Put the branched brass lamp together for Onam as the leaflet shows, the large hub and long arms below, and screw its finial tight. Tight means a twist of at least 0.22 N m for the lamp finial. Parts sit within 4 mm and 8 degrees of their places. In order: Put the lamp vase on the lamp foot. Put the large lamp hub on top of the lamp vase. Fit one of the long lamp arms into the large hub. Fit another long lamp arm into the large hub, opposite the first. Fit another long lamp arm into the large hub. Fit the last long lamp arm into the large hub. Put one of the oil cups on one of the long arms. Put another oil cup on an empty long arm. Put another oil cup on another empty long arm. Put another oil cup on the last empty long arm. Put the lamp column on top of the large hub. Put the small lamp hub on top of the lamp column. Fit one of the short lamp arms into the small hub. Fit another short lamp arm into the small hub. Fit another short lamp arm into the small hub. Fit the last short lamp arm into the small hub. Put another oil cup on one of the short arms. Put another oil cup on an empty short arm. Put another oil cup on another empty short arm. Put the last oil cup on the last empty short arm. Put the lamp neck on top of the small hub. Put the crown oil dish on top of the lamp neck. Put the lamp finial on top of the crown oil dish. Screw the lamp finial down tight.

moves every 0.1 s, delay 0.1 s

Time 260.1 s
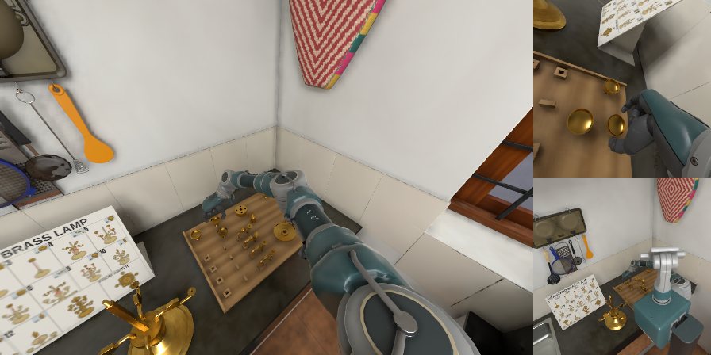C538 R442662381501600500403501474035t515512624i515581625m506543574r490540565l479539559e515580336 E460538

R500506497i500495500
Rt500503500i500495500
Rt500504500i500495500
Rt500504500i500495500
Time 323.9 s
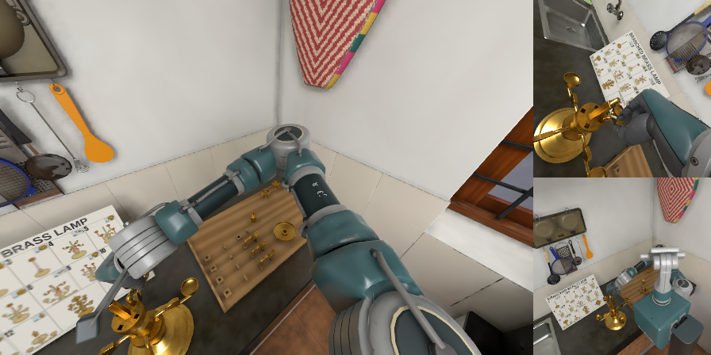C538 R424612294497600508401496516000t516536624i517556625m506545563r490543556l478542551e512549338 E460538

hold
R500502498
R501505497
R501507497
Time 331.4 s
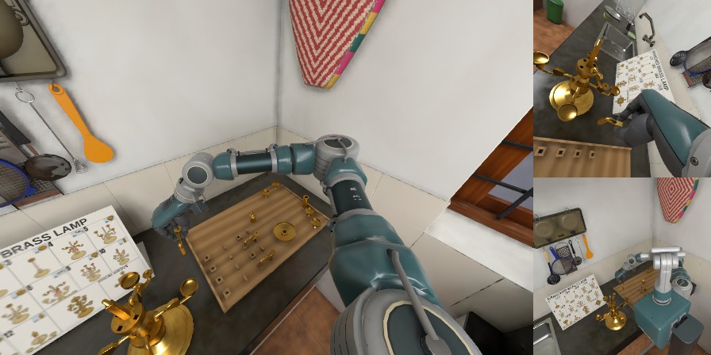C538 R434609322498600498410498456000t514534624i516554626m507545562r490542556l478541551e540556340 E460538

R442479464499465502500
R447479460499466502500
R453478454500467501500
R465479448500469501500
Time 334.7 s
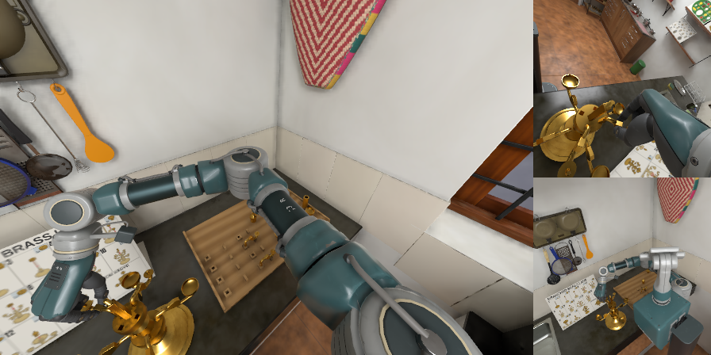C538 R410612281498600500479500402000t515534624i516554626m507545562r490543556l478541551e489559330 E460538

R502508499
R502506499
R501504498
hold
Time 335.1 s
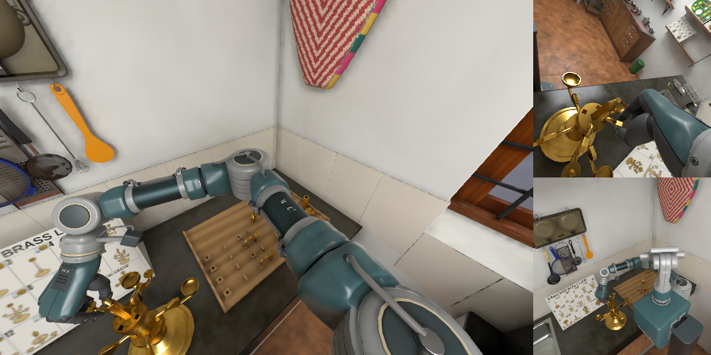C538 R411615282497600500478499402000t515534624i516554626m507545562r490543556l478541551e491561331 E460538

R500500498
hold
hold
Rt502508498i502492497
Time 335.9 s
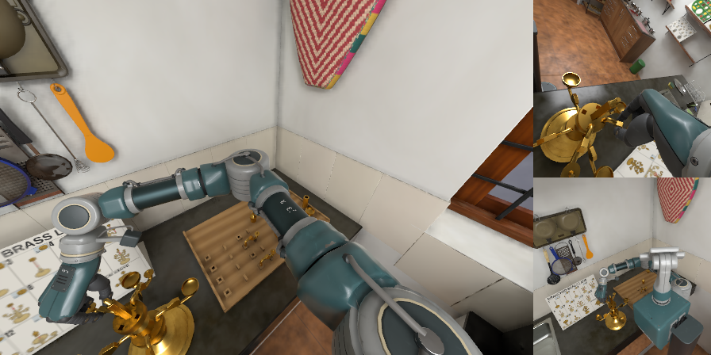C538 R411615282498600500478499402003t514532624i516556626m507545562r490543556l478541551e490561331 E460538

R500497498t501498500i500502500
R500491498501500500500t501492500i499512499m500499504r500499504l500499503
R500483500501501501500t500491500i498513499e503489502
R500468506501506501500t500494500i499510499m500499508r500498507l501498506e508481504
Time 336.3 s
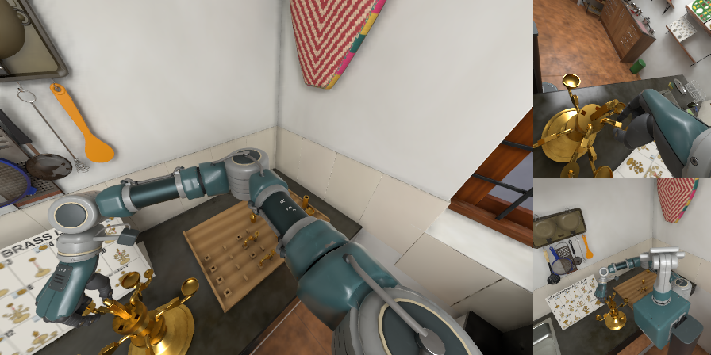C538 R411612281499600500479500402010t515528624i516562626m507545564r490542558l478541552e490560330 E460538

R499459517500513501500t500499500m500500504e516475507
R499471537500521500500i500501500r500501503l500500503
R501494554500527500500m500500502r500500502l500500502
R513514560500531500500r500500502
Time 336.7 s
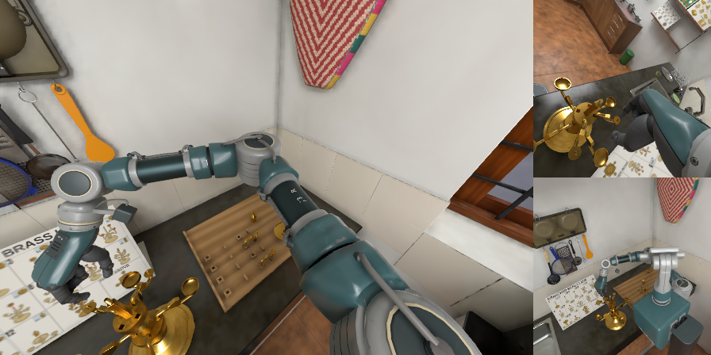C538 R410600293498600501458500409017t515524624i515569625m507544569r490542563l478540557e496552334 E460538

R528524554500533500500e558504517
R544528542500535500500m499500502l501500501e567499514
R554527533500536500500m499500502r500499501l501500501e574497509
R559526526500536500500m500500502e575498503
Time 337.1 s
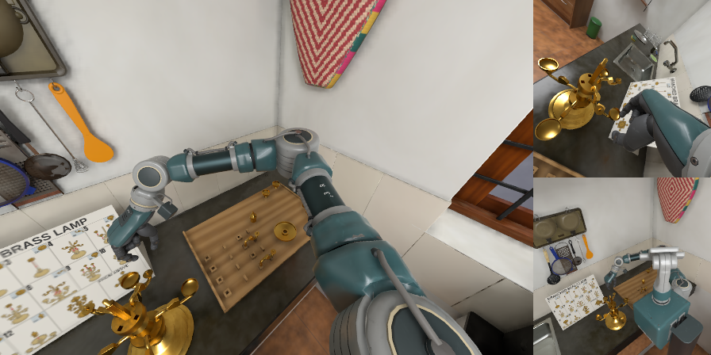C538 R426611315499600501417500444017t515525624i515569625m506544572r490541565l479539559e525551340 E460538

R561525522500537499500m500500502e571497496
R562526519499537499500e571501490
R562524517499537500500
R563523516500537500500
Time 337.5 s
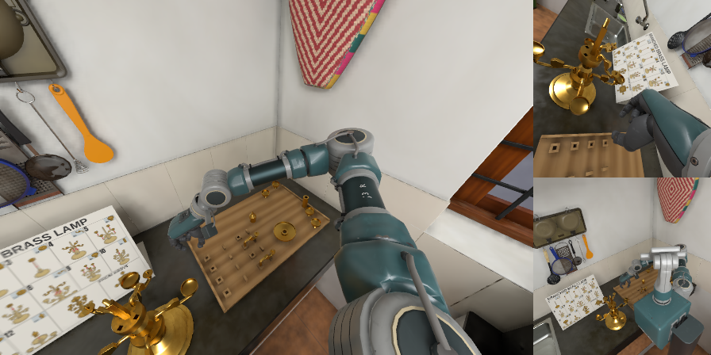C538 R451622324500600501400500492017t515525624i515569625m506544574r490540566l479539559e554553337 E460538

R564524515500537500500
R564524515500536500500
R562526515500535499500
R558528514500532499500
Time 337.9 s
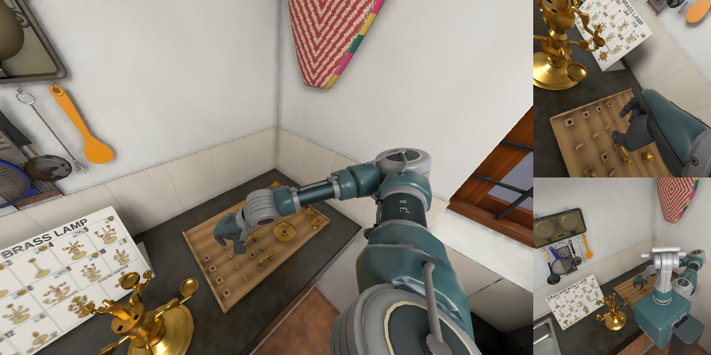C538 R477632330500600500409500541017t515525624i515569625m506544574r490540566l479539559e578560325 E460538

R552530513500529500500
R544531511500524500500
R534532509500520500500
R522530505500516499500
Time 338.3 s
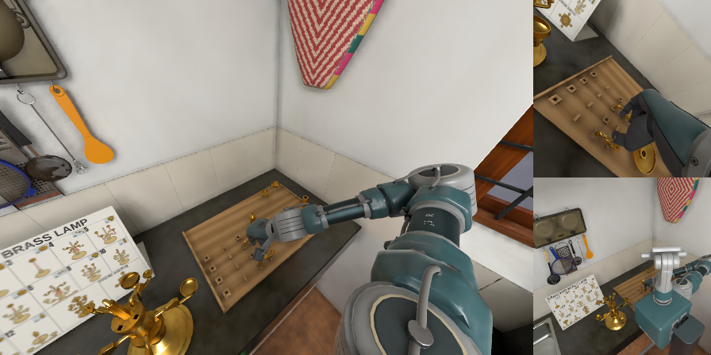C538 R496645336500600500429500570017t515525624i515569625m506544574r490540566l479539559e589561316 E460538

R513527502500512499500
R505521500500507500500
R503515500
R501508499500501500500
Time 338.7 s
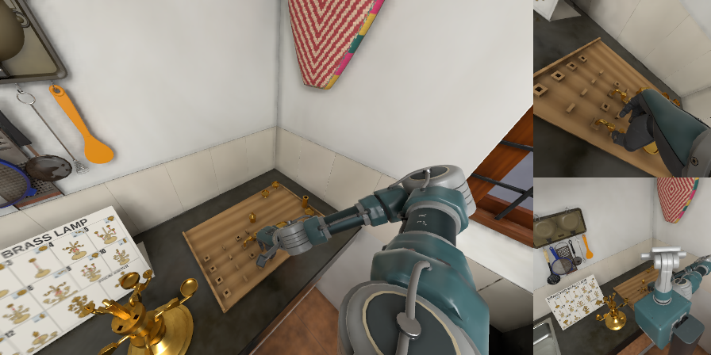C538 R500654336500600499437501578017t515525624i515569625m506544574r490540566l479539559e587562317 E460538

R500503499
hold
hold
hold
R499506498t500504500i500496500
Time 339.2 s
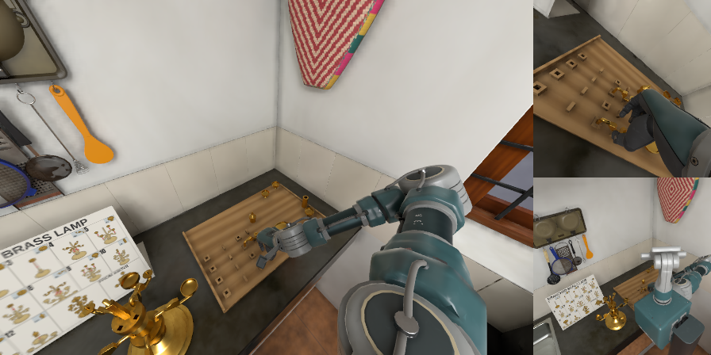C538 R500655336501600499438501578017t515525624i515569625m506544574r490540566l479539559e586563318 E460538

R499512498
R499517498t500504500i500496500
R500515499t500504500i500496500
R500510498i500496500
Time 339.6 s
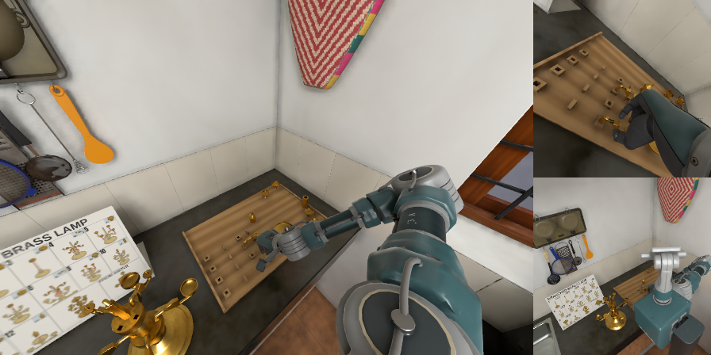C538 R500661336501600499438501578010t515529624i515565625m506544574r490540566l479539559e583565320 E460538

Rt500503500i500495500
Rt500503500i500495500
R500499499t500503500i500495500
Rt500504500i501495500
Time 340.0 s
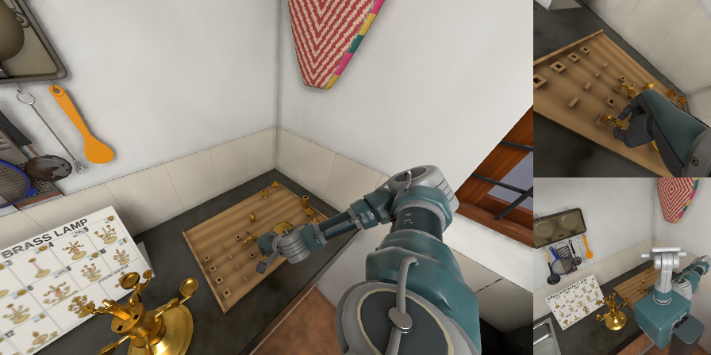C538 R500662336501600499438501578003t515533624i516559626m506544574r490540566l479539559e583565321 E460538

Rt500504500i501495500
Rt500504500i501495500
Rt500503499i500496498
Rt501509497i502490496m500500498r500500498l500500498
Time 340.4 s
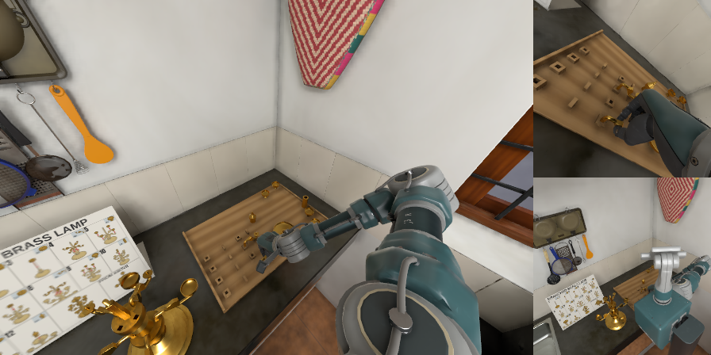C538 R500662336501600499438501578001t515535625i516557626m506544574r490540566l479539559e583565321 E460538

Rt502515494i503485493m500500497r500500497
Rt502516494i503485494m500500497l501500497
Ri502484494m500500497r500500497
Rt501515495m500500497r500500497l501501498
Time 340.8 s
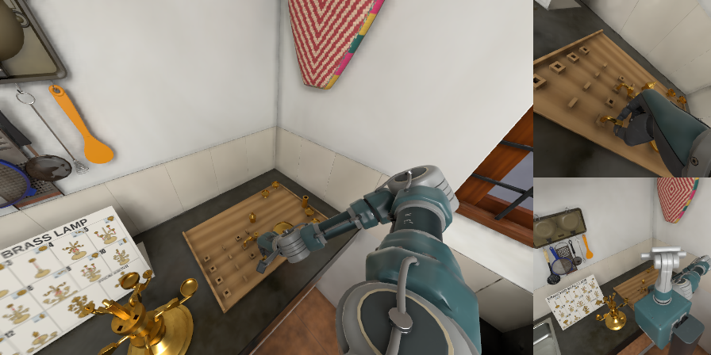C538 R500662336501600499438501578000t516536624i517556625m506544571r490540563l479539556e583565321 E460538

R500495498m500500497l500500498
R500488498m500500497r500500497l500500498
R496480492501495500500
R488474480501486500500m500500497r500501497l500501498
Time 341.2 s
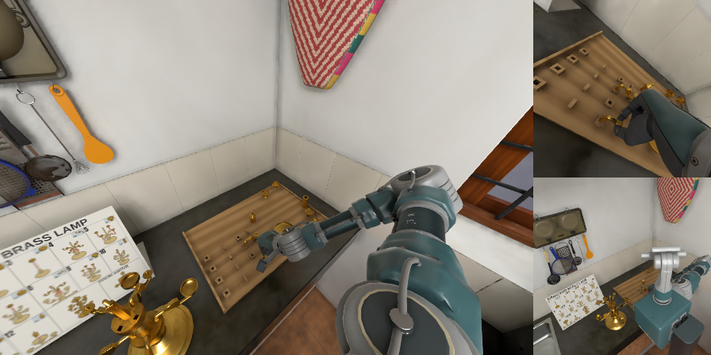C538 R500658335501600500436501577000t515536624i516555625m506544567r490540559l479539554e585564319 E460538

R480473470500476500500
R476475464500467500500m500500497r500501498l500501498
R476478462500462501500
R477480462500461501500
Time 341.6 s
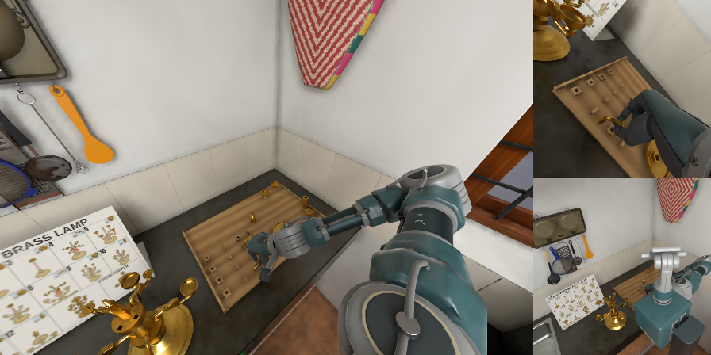C538 R491648323501600500410501544000t515536624i516555625m506544564r490541557l478541552e586562318 E460538

R477482463500461501500m500501499r500501499l500501499
R477483465500461501500e484494515
R478483466500461501500e478492518
R478483467500461500500r500502499e473494520
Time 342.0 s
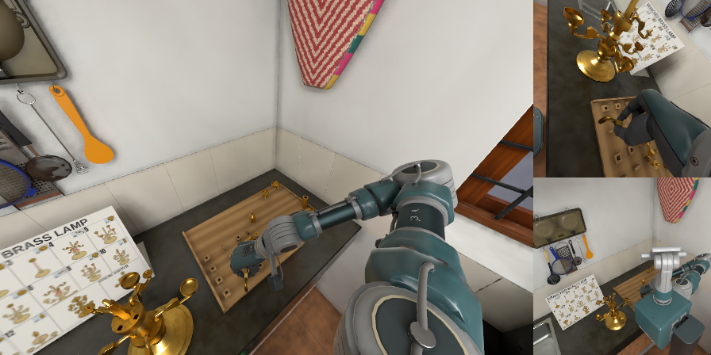C538 R482641309499600500400499492000t515536624i516555625m506545563r490542556l478542551e580560323 E460538

R479484466500461500500e467495522
R480484466499460500500e463492524
R480485467499460501500e458492523
R480485468499461501500
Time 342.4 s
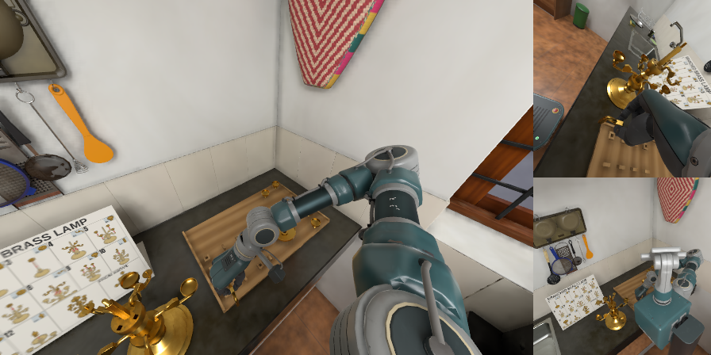C538 R474635298499600499416499446000t515536624i516555625m506545563r490543556l478542551e570558330 E460538

R480485468500461500500
R480484469500461500500
R479484469499461500500
R479484470499461500500
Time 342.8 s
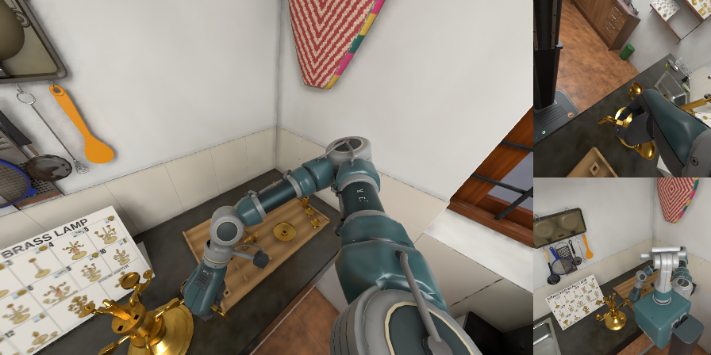C538 R466629286499600498456498410000t515536624i516555625m506545563r490543556l478542551e548557338 E460538

R478484470499461500500
R478484470499461500500
R477484471500461500500
R475483471500462500500
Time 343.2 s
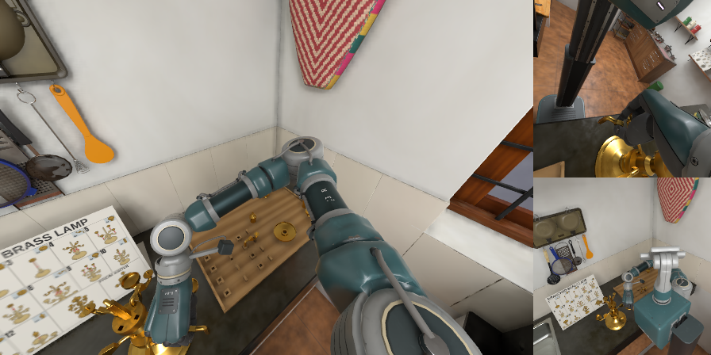C538 R457622274501600496510496401000t515536624i516555625m506545563r490543556l478542551e522558340 E460538

R473482472500462500500t503515495
R472482473499462499500
R470481476500461499500
R467481480500462500500e435479459
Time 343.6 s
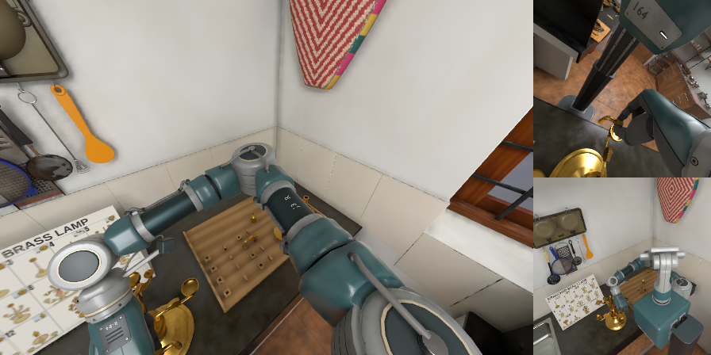C538 R445614262503600496565495424000t516536624i516555625m506545563r490543556l478542551e487558329 E460538

R464480487500463500500e443476457
R462481496500465500500e454483459
R464483502500468500500e463494463
R466486507501472500500e469494465
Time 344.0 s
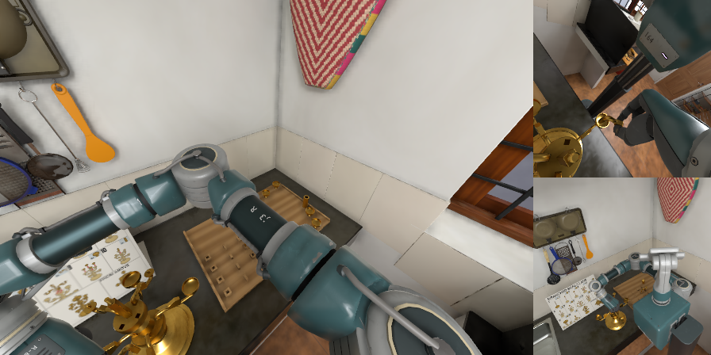C538 R430606260505600497593494465000t516536624i516555625m506545563r490543556l478542551e468550313 E460538

R473491510501478500500e479496474
R481497514501486500500e490499486
R490502515e497501496
R497505514501498501500
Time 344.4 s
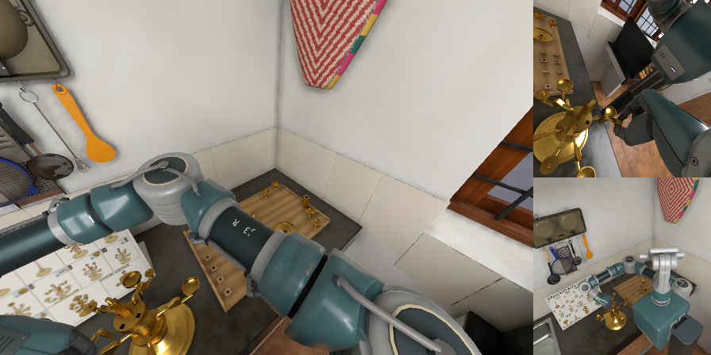C538 R422604265506600498599494486000t516536624i516555625m506545563r490543556l478542551e462549306 E460538

R501505509
R502503504
R501501501
hold
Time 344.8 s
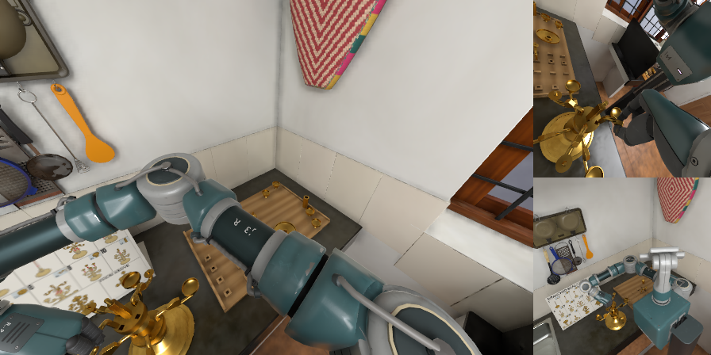C538 R422606268505600499599495487000t516536624i516555625m506545563r490543556l478542551e462550307 E460538

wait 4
R502499499
hold
hold
hold
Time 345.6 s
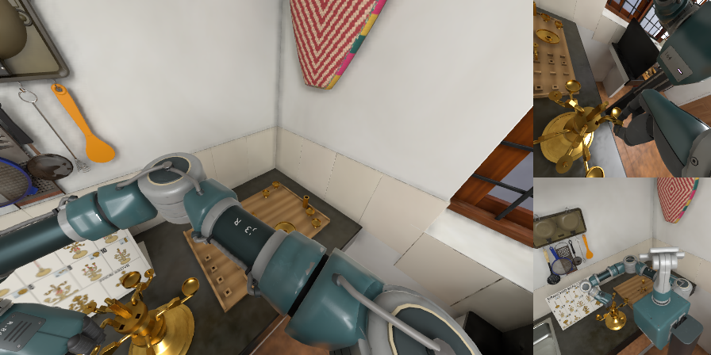C538 R422606268505600499599495487000t516536624i516555625m506545563r490543556l478542551e463550307 E460538

R501505499499500501500
R501509500498500502500
R501510500
R502506500499499501500
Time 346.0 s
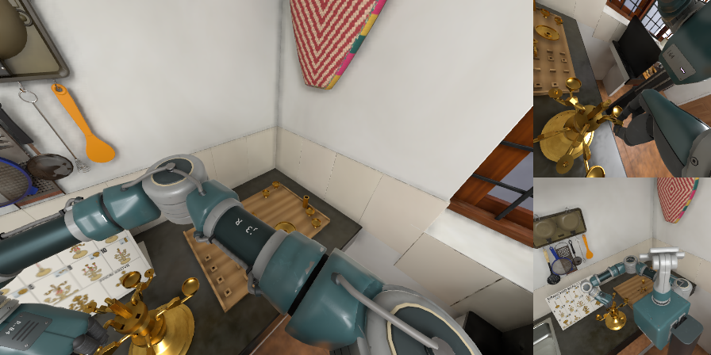C538 R422608268504600497599496487000t516536624i516555625m506545563r490543556l478542551e463551308 E460538

R502504498
R503503497
R503503497
R502503498
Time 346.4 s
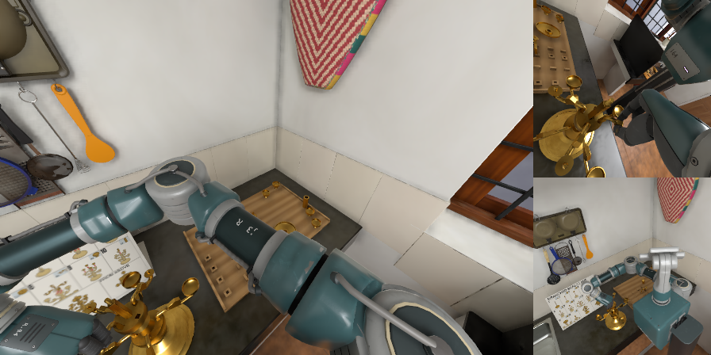C538 R423610268503600497599497488000t516536624i517555625m506545563r490543556l478542551e464553309 E460538

R501503500
R500503501
hold
hold
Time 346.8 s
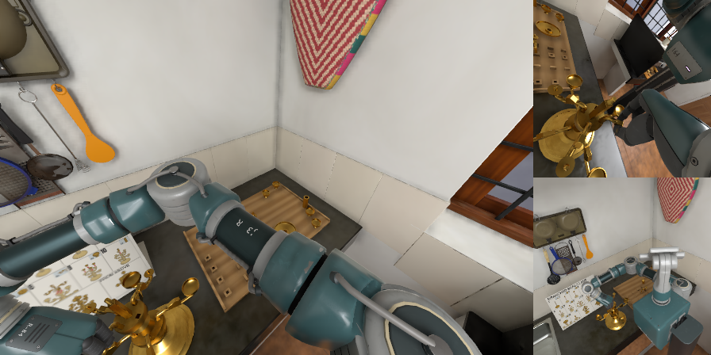C538 R423612268503600496599497488000t516536624i517555625m506545563r490543556l478542551e464554309 E460538

hold
R500503500
R500506501
R500507501
R500506500e498500498
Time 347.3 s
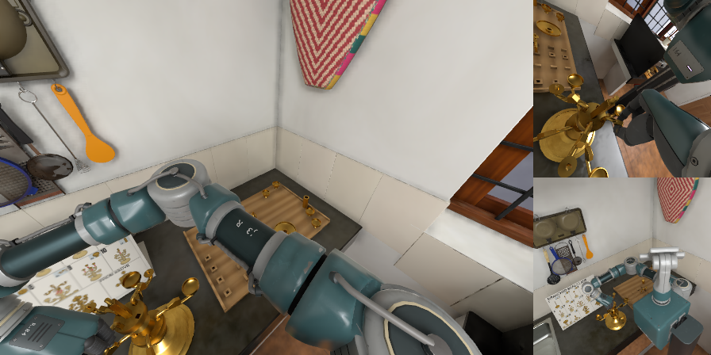C538 R422613268503600497599497488000t516536624i517555625m506545563r490543556l478542551e464555309 E460538

hold
hold
R501500500500501500500
hold
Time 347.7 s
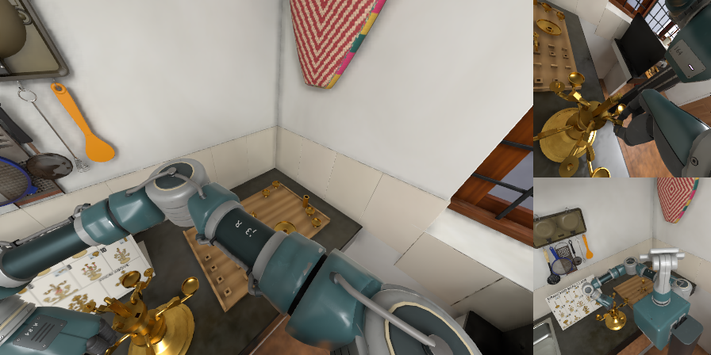C538 R422614269503600497599496488000t516536624i516555625m506545563r490543556l478542551e463554309 E460538

hold
Rt501508498i501492497
R501500499501500500500t501500500i500499500
Rt500499500i500501500
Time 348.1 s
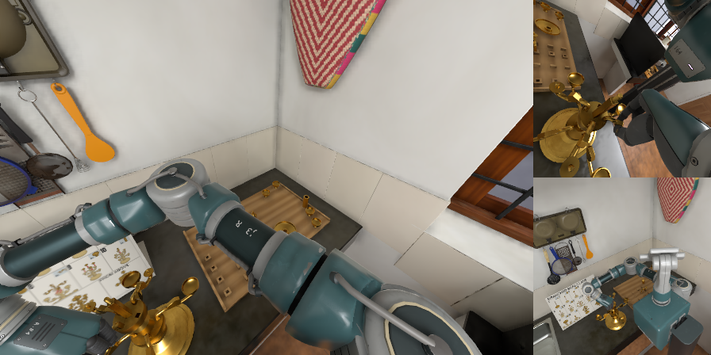C538 R422614269503600497599496487000t515535624i516556626m506545563r490543556l478542551e463554309 E460538

R501500499501499500500t500499500i500502500
R501499499501500500500t501498500i500502500
R501497499501500500500t501498500i500503500
R501491499500500500500t500492500i499510500m500498503r500498504l500499503
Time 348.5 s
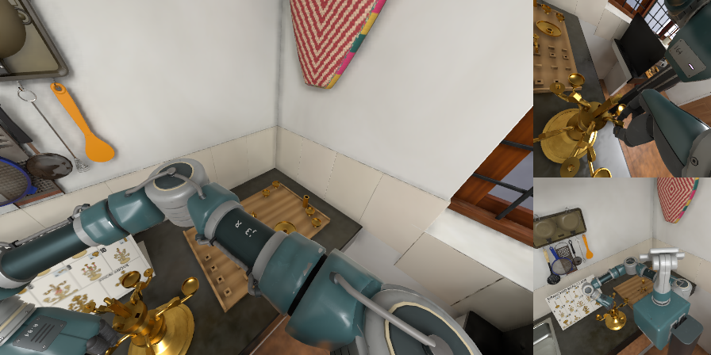C538 R422614269503600498599496487004t516533624i516558626m506545563r490543556l478542551e463554308 E460538

R501484499499501500500t500491500i499510500m500499504
R501471500499508500500t499494500m500499508r500498507l501498506
R502458501499517500500r500500504e511479510
R505451505500527501500r500500504l500500503e518475517
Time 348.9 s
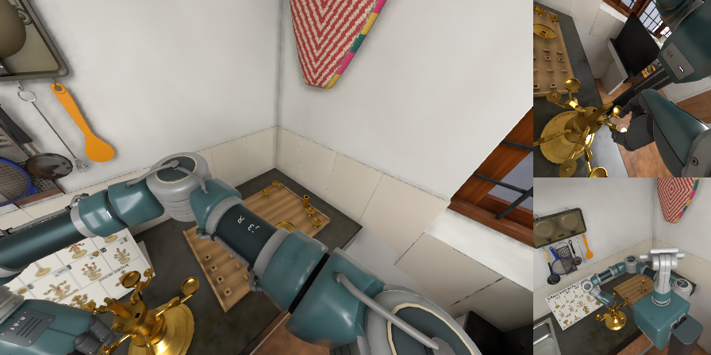C538 R422603269503600497597496476016t515525624i515568626m506543570r490541562l479539556e466549311 E460538

R509450508500534501500m500500502l500500502e526475523
R513455514500538500500m500500502r500500502l500500502e534479528
R516460520500538500500m500500502l501499502e541480530
R519469525500538500500m500500502r500499502e548485532
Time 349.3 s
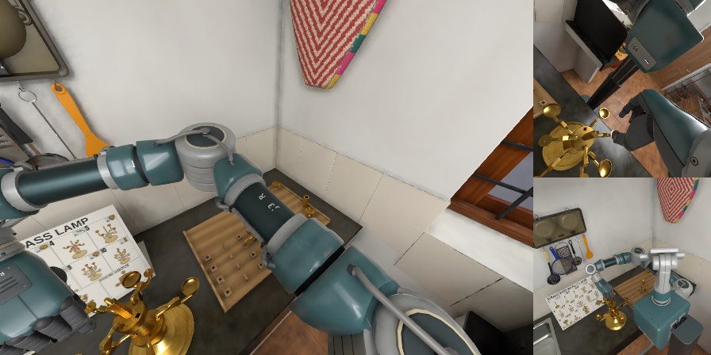C538 R426585275501600496574497432016t515525624i515569626m506543573r490541565l478539559e479539321 E460538

R522477528500538500500e554489532
R524486531500538500500e559493530
R524493532500538500500e562496526
R524499531500538500500e563500521
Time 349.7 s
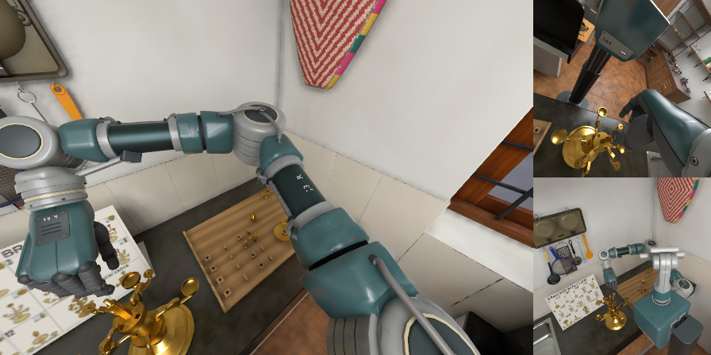C538 R434578286499600497535497406016t515525624i515569626m506543574r490540566l479539559e496536330 E460538

R523503531500538500500e563502516
R522506530500538499500e562503511
R522506530500538499500e561502506
R522507530501538500500e560505502
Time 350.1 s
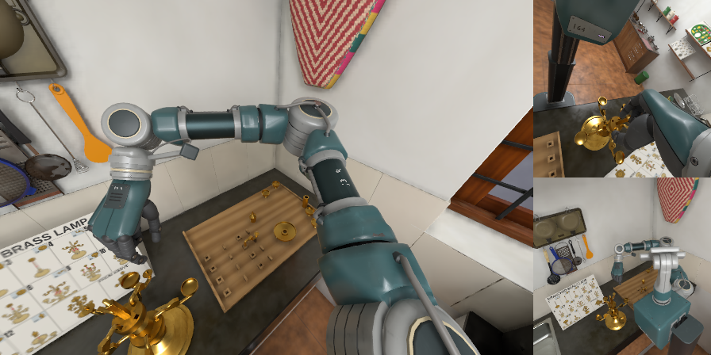C538 R444580301499600498475497403016t515525624i515569626m506543574r490540566l479539560e527536337 E460538

R522506530501537500500e559505498
R522507530500537500500e556505494
R522507530500538500500e554504490
R522507530500538500500e551505487
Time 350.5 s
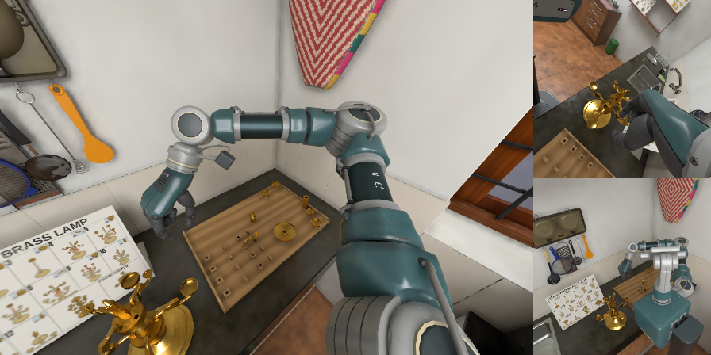C538 R453583314498600499429498429016t515525624i515569626m506543574r490540566l479539560e550538335 E460538

R522506530500538499500
R522506530500538499500
R522507531501538499500
R523507532501538500500
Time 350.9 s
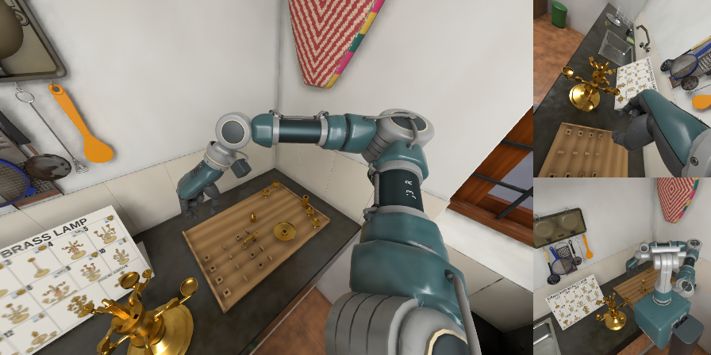C538 R463586327499600499403499476016t515525624i515569626m506543574r490540566l479539560e567541330 E460538

R523508533500538500500
R524509533500538499500
R523510533500537499500
R522512532500535499500e517509490
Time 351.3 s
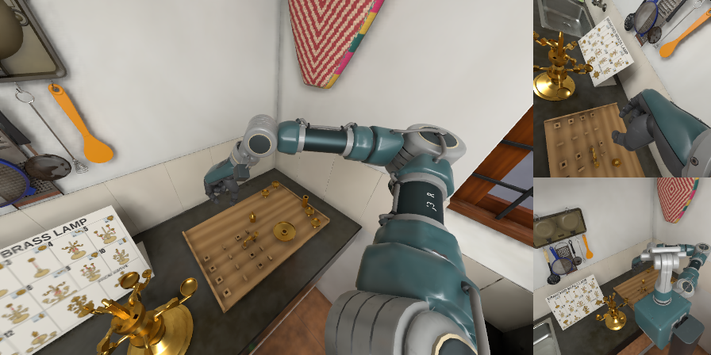C538 R472589341499600499404499528016t515525624i515569626m506543574r490540566l479539560e577546324 E460538

R522514530500533499500e512507492
R519515526500529499500
R516516522500525500500
R512517516501521500500
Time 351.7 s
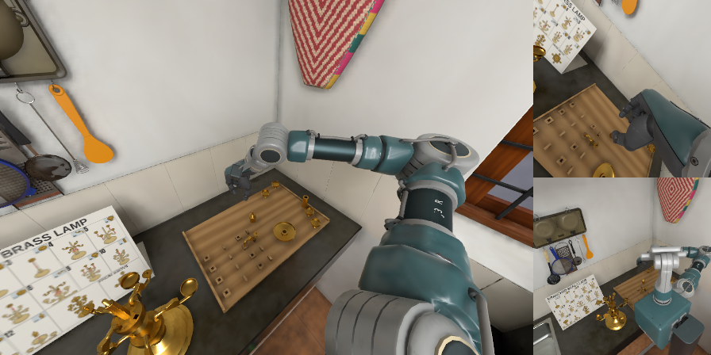C538 R480596353499600499423500564016t515525624i515569626m506543574r490540566l479539560e581549322 E460538

R509516511501517499500
R505514505500512499500
R502510501500507500500
R501506499500504500500
